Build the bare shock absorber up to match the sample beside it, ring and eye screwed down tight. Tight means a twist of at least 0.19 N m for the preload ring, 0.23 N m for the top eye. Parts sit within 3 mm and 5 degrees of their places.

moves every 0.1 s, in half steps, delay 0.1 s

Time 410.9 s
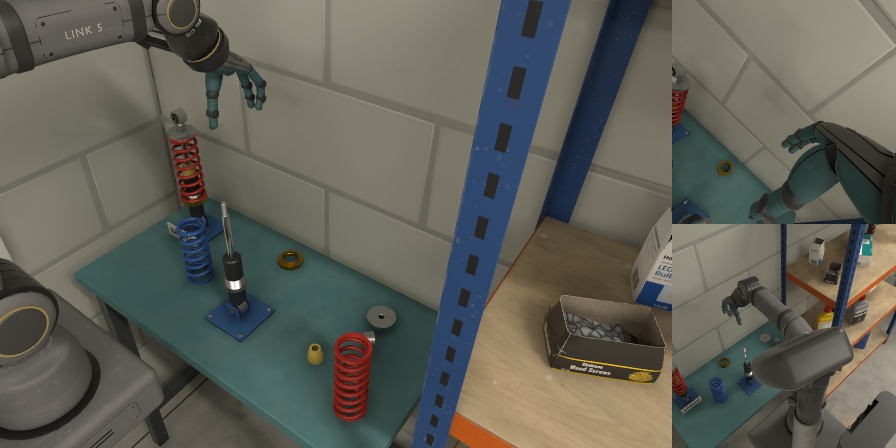C538 R460592437495600504559500581069t513500605i518580606m503583605e398551353

R546590594516500515500t500497499i500502499
R542606581518500515500
R538616570519500518500
R533624557519500518500t500498500
R528628548519500520500
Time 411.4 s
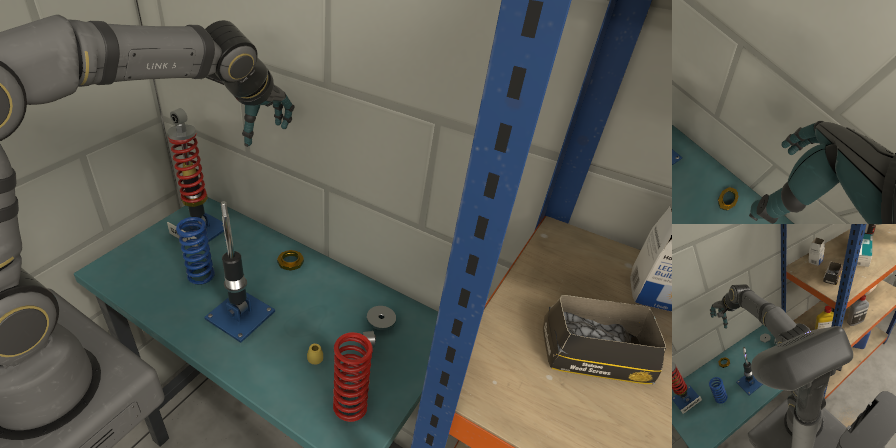C538 R468613454483597515558498581072t513497604i518582605m503582605e410554368

R526634539519500518500
R523636532519500520500
R519638528519500518500
R516638523519500520500
R513640517519500518500
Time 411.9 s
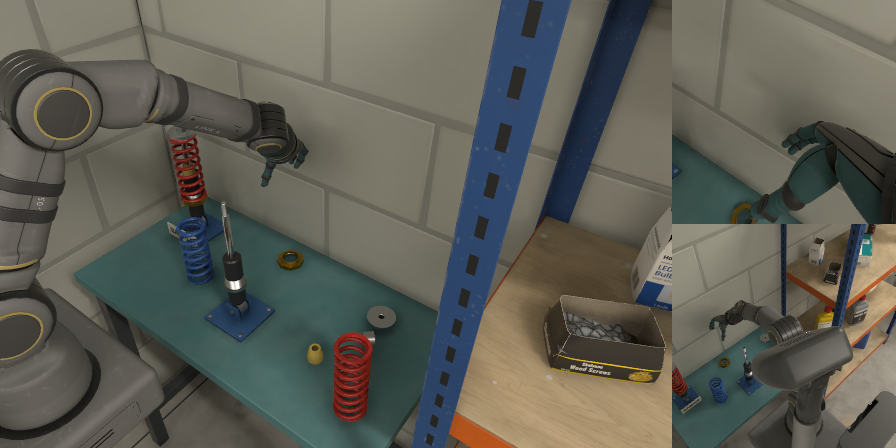C538 R471640461470592527558495581072t513497604i518582605m503582605e424562377

R512640514517498517500
R508640510518498515500
R507638507516498515500
R505632505514500513500
R504622503510500510500
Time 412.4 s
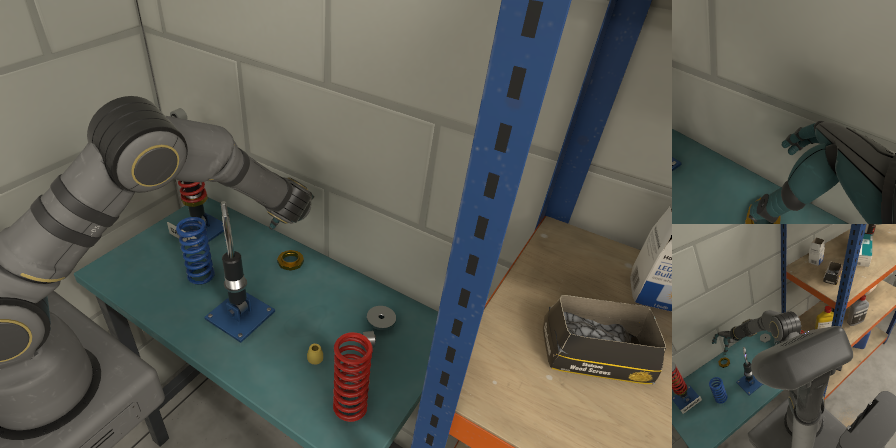C538 R473668464460584536558493581072t513497604i518582605m503582605e444579379

R502598502507500507500
R502570500505500505500
R502540500
hold
hold
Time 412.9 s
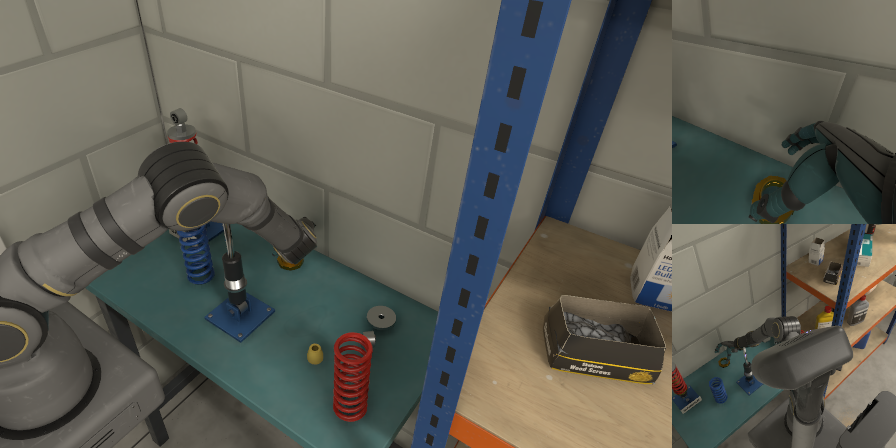C538 R473683464456581539559492581072t513497604i518582605m503582605e451590380

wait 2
R500510498
R498522498500500498500
R498542498
R498554498
R500554500
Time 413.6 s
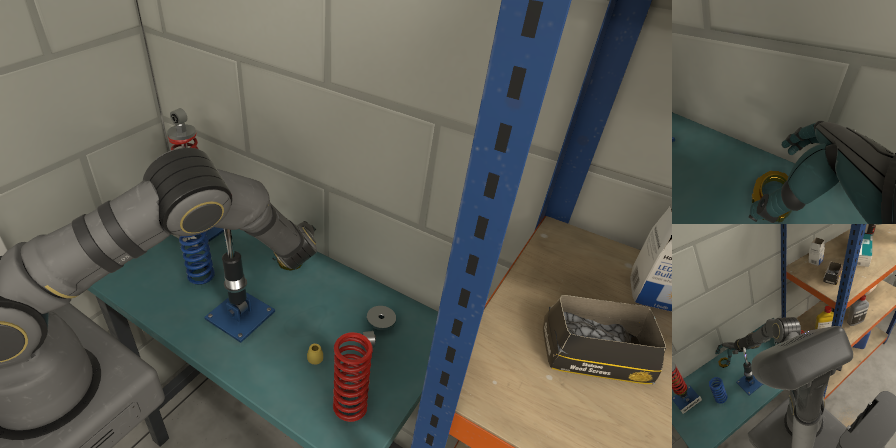C538 R473687464457581539558492581072t513497604i518582605m503582605e453594380

R500542500
R500524500
hold
hold
Rt500503500i500496500m500497500
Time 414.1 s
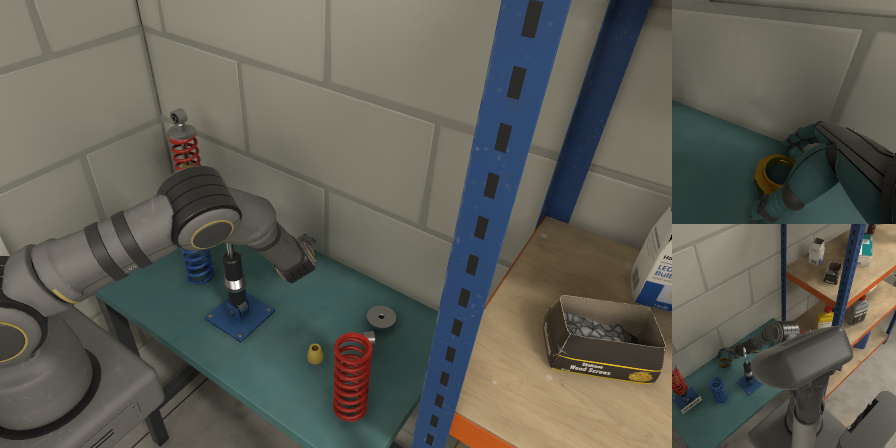C538 R473693464457581539558492581072t513497604i518582605m503581605e454598381

Rt500509500i500491500m500492500
Rt499512500i500488500m500488500
Rt499502500i500498500m500499500
Rt499506500i500496500m500499500
Rt500509500i500495500m500498499
Rt500512500i500492500m500495500
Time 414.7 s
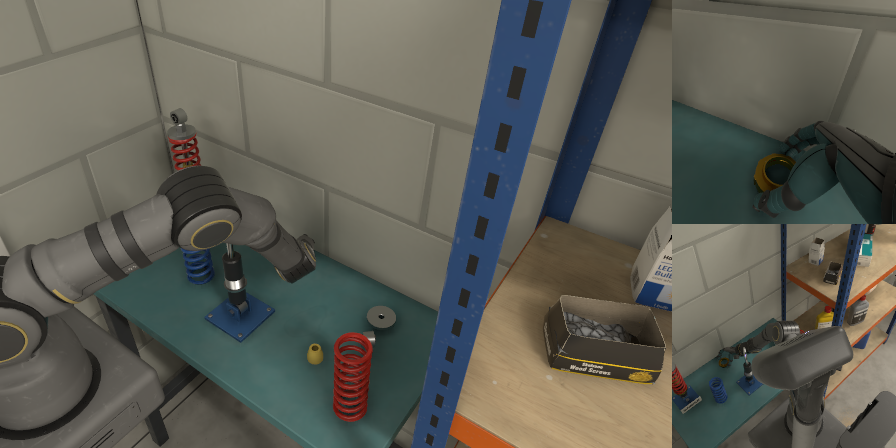C538 R473693464457581539558492581056t513505605i518572605m503575605e454598381

Rt500511500i500493500m500494500
Rt499511500i500495500m500492500
R500492500t499510499m500490499
R500480500m500491499
R500460500
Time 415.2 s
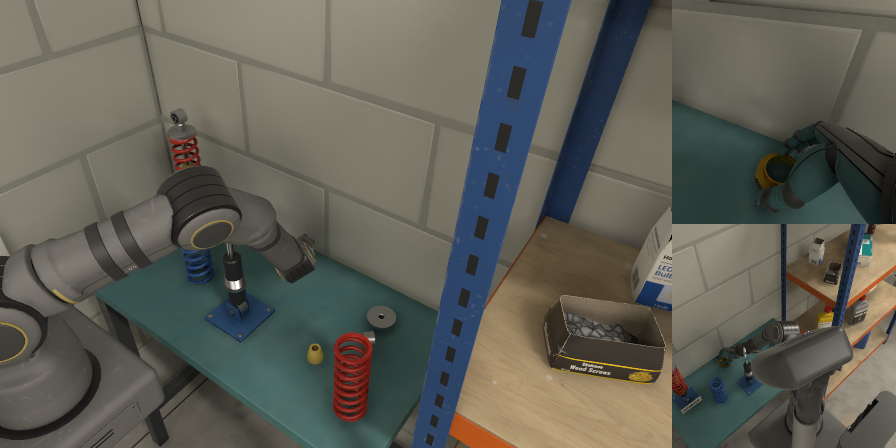C538 R473693464457581539558492581050t513508605i518566605m503575606e454598381

R500444500
R500442500
R500452500
R500470500
R500484500
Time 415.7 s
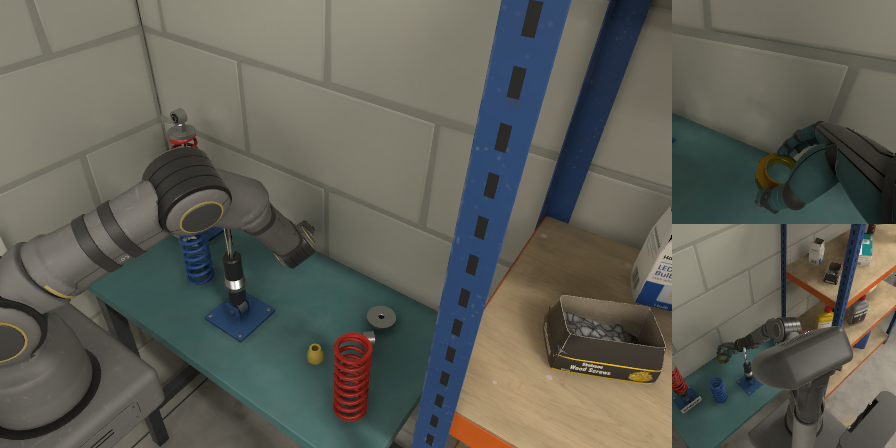C538 R473683464457581540559492581050t513508605i518566605m503575605e451590380

hold
hold
hold
R500486498500498500500
R499470496500496500500
R495438491500490500500
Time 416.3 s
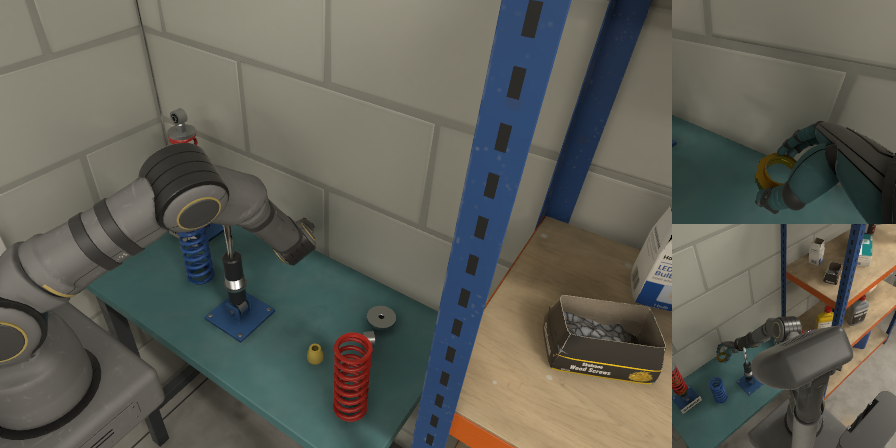C538 R473682464457581539558492581050t513508605i518566605m503575605e450588379

R493412484500486500500
R488390477500480500500
R483378469500476500500
R478376462498472500500
R476376455498470500500
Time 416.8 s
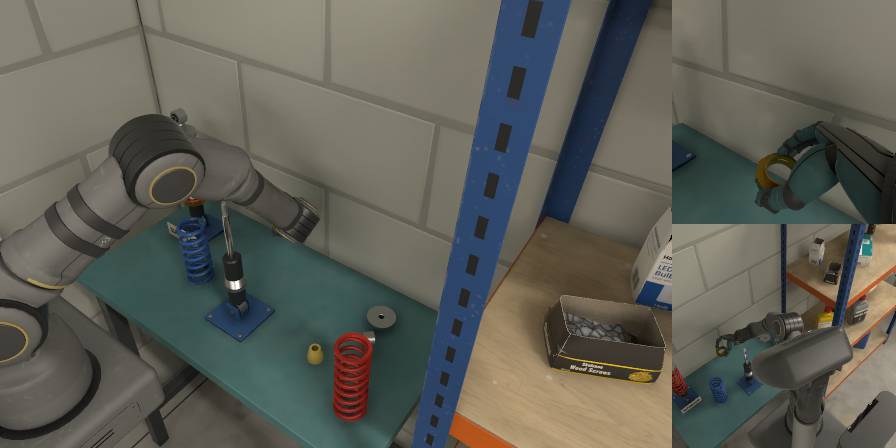C538 R470663460453581534548491587050t513508605i518566605m503575605e442575376

R473378448498468500500
R471382444500466500500
R468386437500464500500
R463390432500464500500
R458398426500466500500
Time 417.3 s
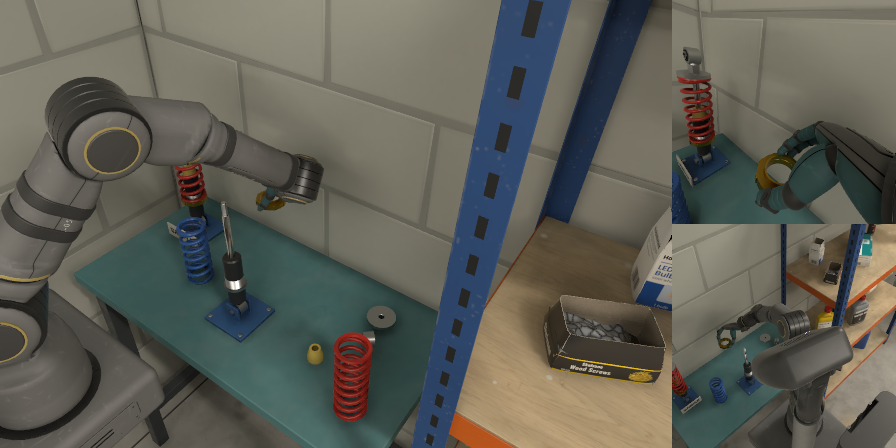C538 R464639449448582523528491596050t513508605i518566605m503575605e431563369

R456404417500468500500
R453416410500470500500
R450428406500474500500
R453454412500478500500
R459482424500482502500
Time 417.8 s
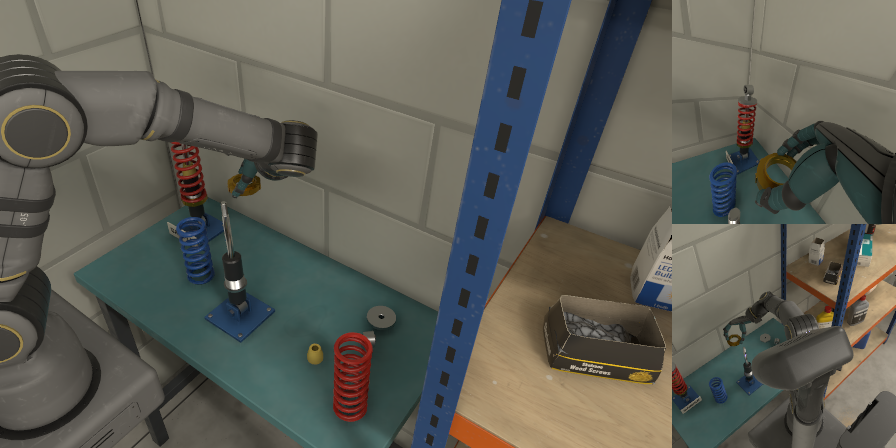C538 R455621431445583512508491599050t513508605i518566605m503575605e419555362

R473520448
R486556473
R495590491
R500612498
R500622500
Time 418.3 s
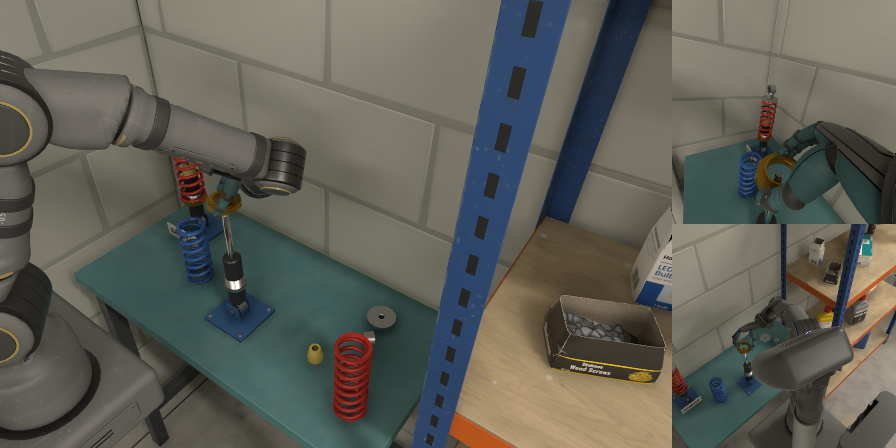C538 R450629423443582508502491600050t513508605i518566605m503575605e421556361

R500618500
R500596500
R502570500
R502540498
hold
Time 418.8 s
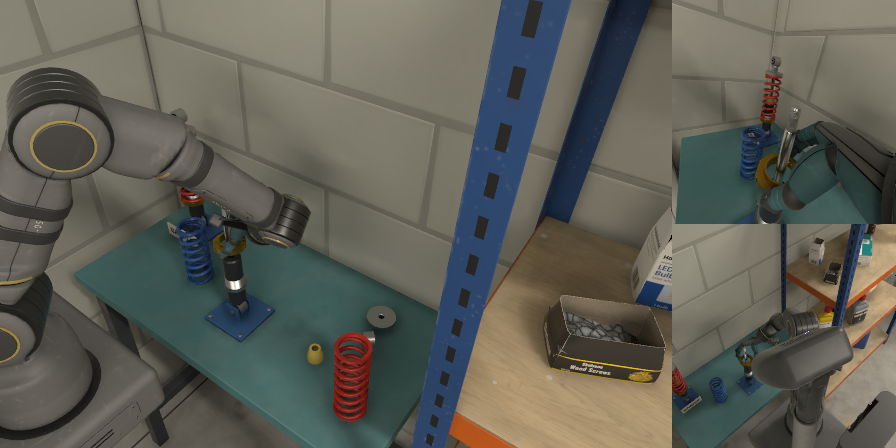C538 R450649423443582508501491600050t513508605i518566605m503575605e431561364

R500504500
hold
hold
hold
R500508500500500498500
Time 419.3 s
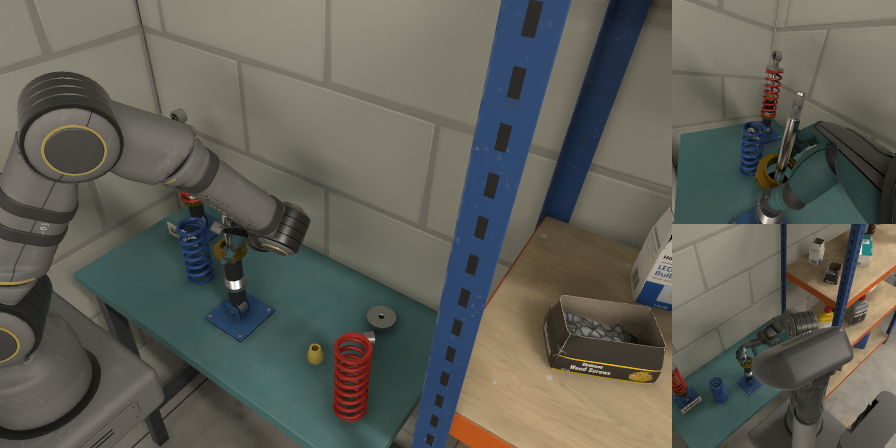C538 R450651423443582508501491600050t513508605i518566605m503575605e431561364

R500520500502500498500
R500542500
R500560500
R502572500
R500572500
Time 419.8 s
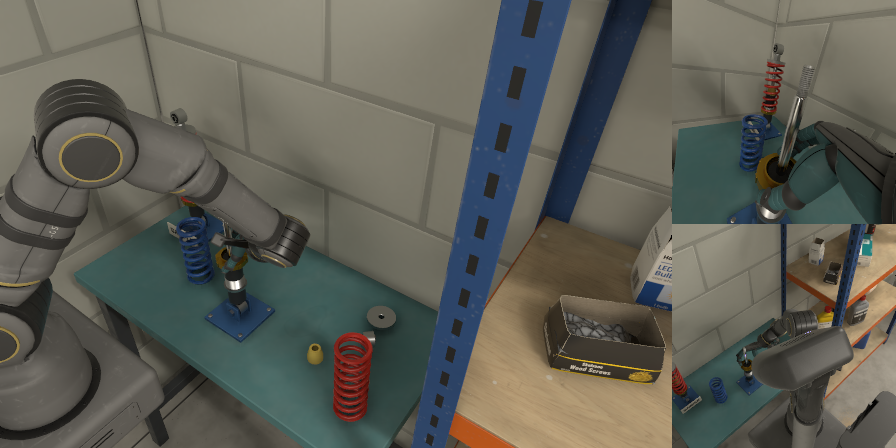C538 R450659423444582509501490600050t513508605i518566605m503575605e436565365

R502560500
R500544500
R502530500
R500520500t500511499i499497499m502491499
R500512500
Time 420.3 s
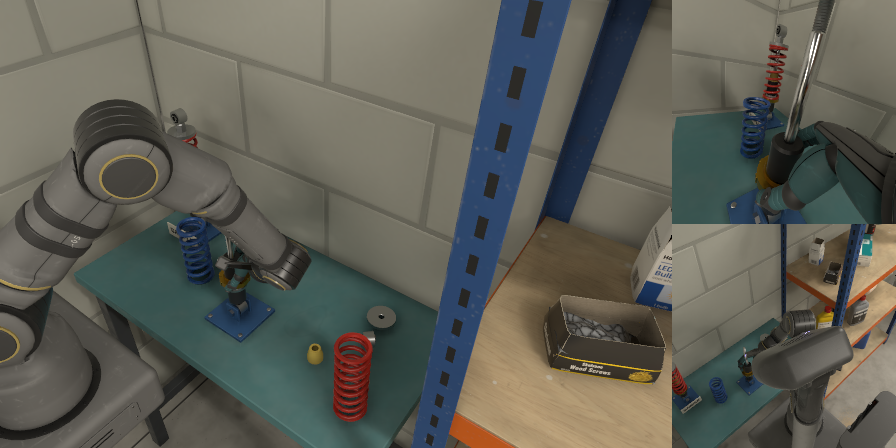C538 R450668423444582509501490600050t513508605i518566605m503574605e442570367

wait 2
Rt500508500i499498500m500494499
Rt500503500i500499500m500498500
Rt500499500i500501500m500501500
Rt500499500m500501500
Rt500498500i500503500m500502500
Rt500498500i500503500m500502500
Ri500503500
Ri500502500
R507500497498500502500m500498500
R533504484490500510500m500497500
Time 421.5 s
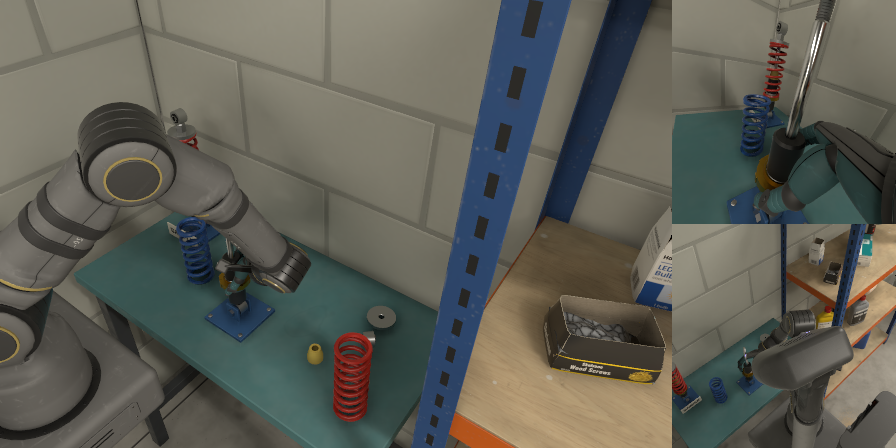C538 R450669423444582509501490600057t514504605i518569605m504578605e442571367

R562506472482498521500m500497500
R579506490482498521500m500497500
R574506517i499496500m500497500
R525504543i498494500
R469502551i499500500
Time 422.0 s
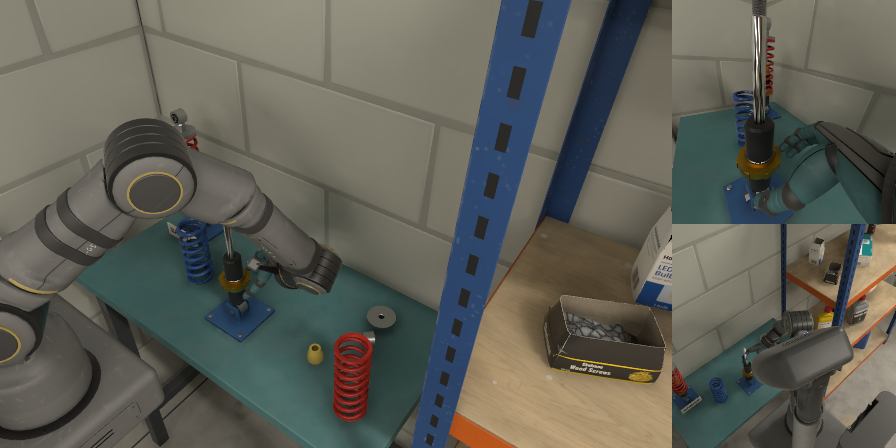C538 R461670422436577501501499600056t514504605i518570605m504574605e448579370

R418500526t499500500i500504500e469466513
R399498496
R420498471
R461500467t504508501
R529500461
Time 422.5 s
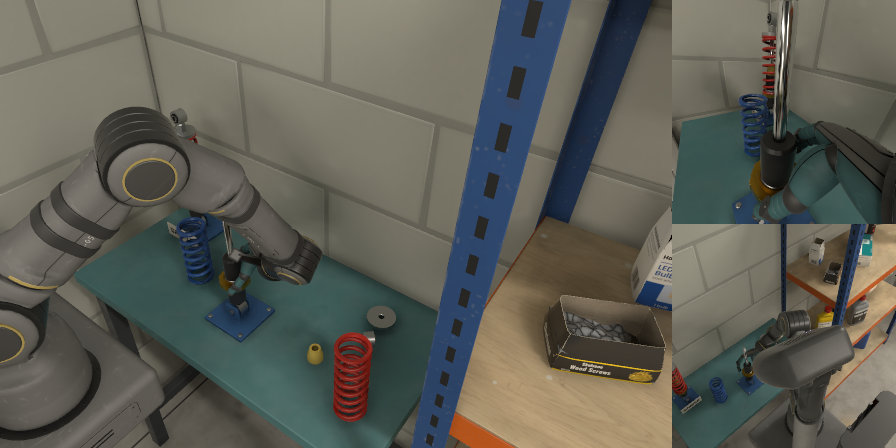C538 R448670424436577501501500600059t512502604i518573605m504574605e443572371

R581500466t501502500
R601502492
R588502518i499493501
R531504544i498494501
R471500550i500499501
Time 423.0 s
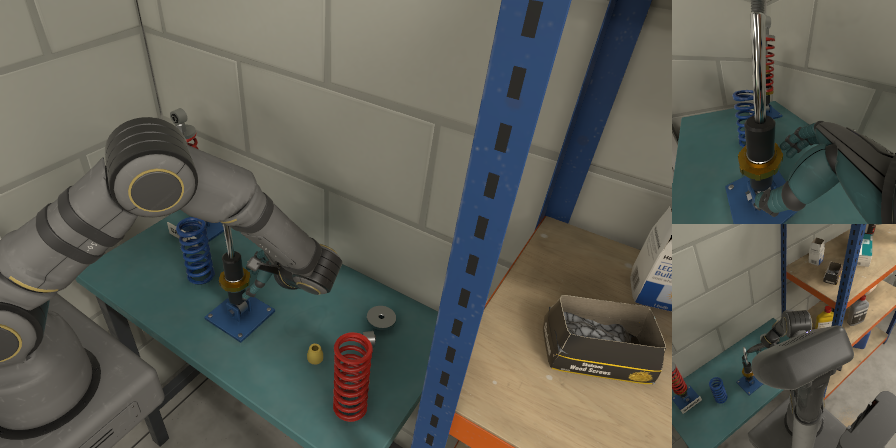C538 R461670422435576501501499600057t513505604i518574605m504574605e448579371

R420498526
R399498494i500501500
R420500471
R461502467
R531500463
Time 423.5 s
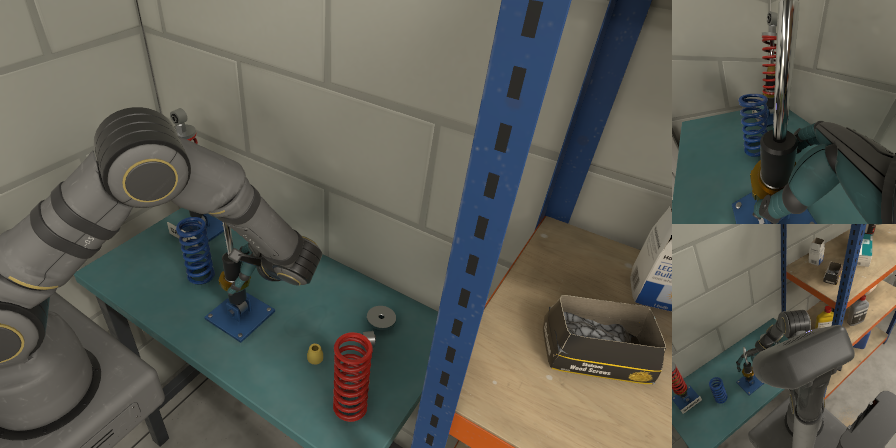C538 R448670424436577501501499600059t512503604i518574606m504574605e443572370

R582500464t500501500
R601500490
R588500518m499492499
R531500542i499492500
R470500552i500497500m500499500
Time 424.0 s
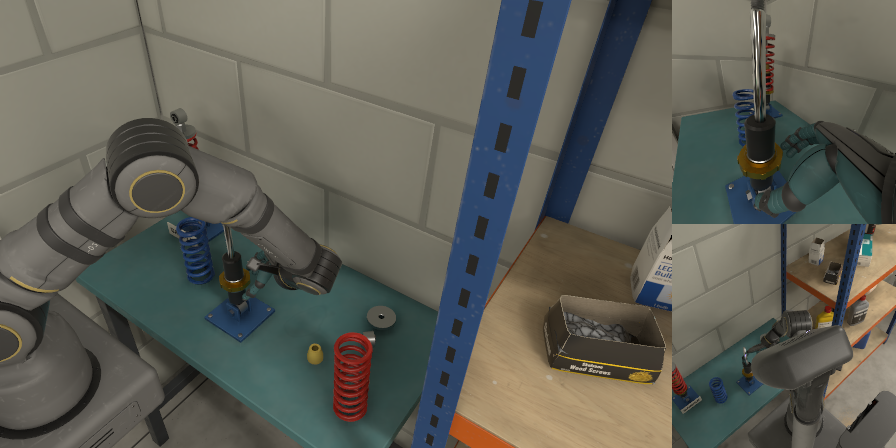C538 R461670422436576501501499600057t513505604i518575605m503574605e448579371

R420500526i500499500
R399498496i500501500m500501500
R420500471
R459500466t504506501
R529500461t503505501
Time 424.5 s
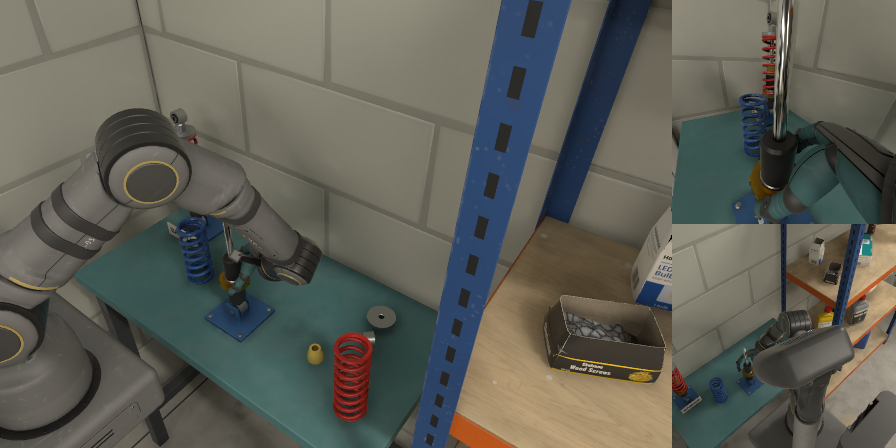C538 R448670424436577501501499600059t511502604i517574605m503574605e443573370

R582500464t501502500
R601500490m500496500
R588500518t500499500i500494501m500491500
R531500542i499492501
R470500552i500497500m500499500e487498526
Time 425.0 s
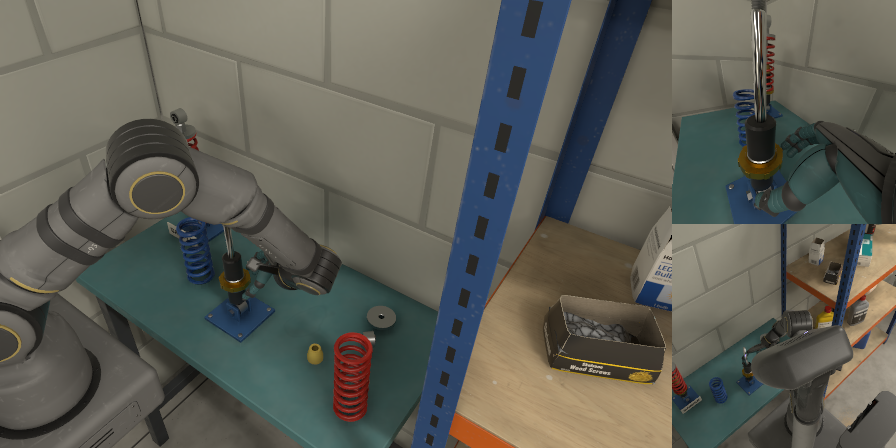C538 R461670422436576501501499600057t513505604i518575605m503574605e448579370

R420500526
R399500496i500501500m500501500
R420500471
R461500467t505508501
R529500463t503507500
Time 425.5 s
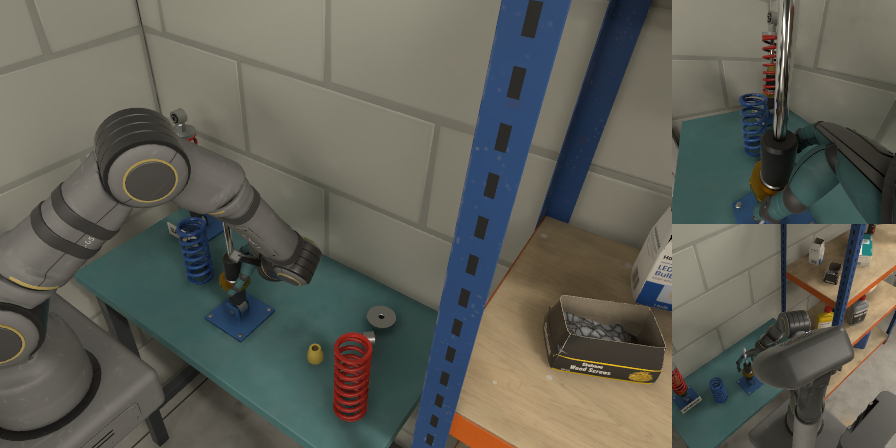C538 R448670424436577501501500600060t512502604i518574605m503574605e443573370

R581500466t501502500
R599500491
R588502518t499499500i499493501m500494500
R531502542t499499500i498492501m500496500
R473502550i499497500m500499500
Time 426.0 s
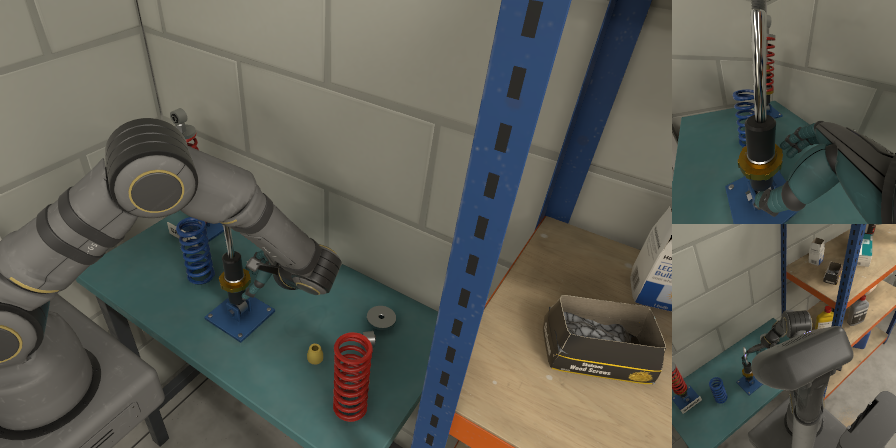C538 R461670422436576501501499600057t513505604i518575606m503574605e448579371

R420500526i500500499
R399498496i500501500
R419498473
R459500466t505507501i500501500
R529500463t504506501
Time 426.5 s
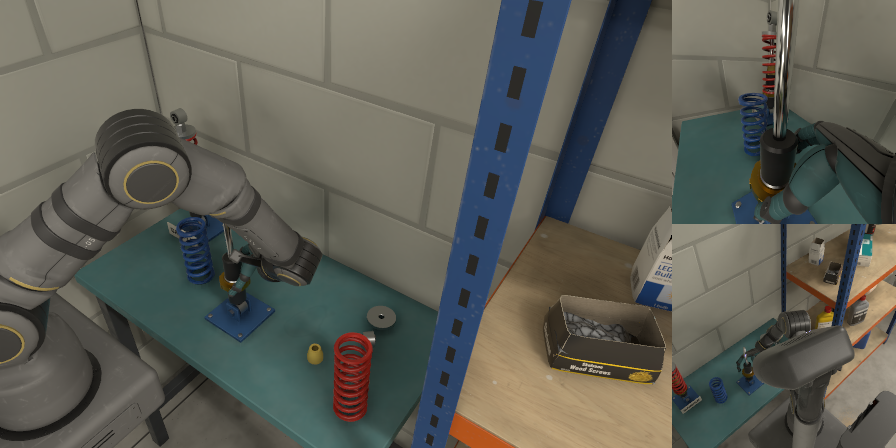C538 R448670424436577501501499600059t511502604i518574606m503574605e443573370

R582500464t501502500
R599500491
R588502518i498494501m500493500
R533502542t500499500i498493501
R473500550i499497500m500499500
